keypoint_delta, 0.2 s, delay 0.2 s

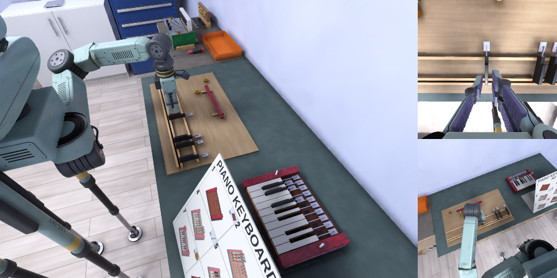R -172 551 702, 0 100 -1, 29 -1 -96, 19. Base. Camera 641, -3 73 68, 100 4 0

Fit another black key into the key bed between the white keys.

R499510501500499501500500501 B500500500
